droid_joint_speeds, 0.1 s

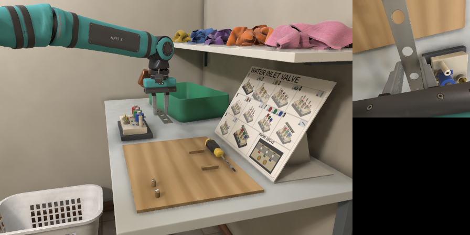R joints -12 17 83 0 80 -59, 817 156 115, 0 -1 -100, -95 32 0, 29. Camera 323 -680 376, 54 80 -28, 83 -56 -1

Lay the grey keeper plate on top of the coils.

[-0.34, 0.09, -0.20, 0.00, 0.11, 0.34, 0.82]
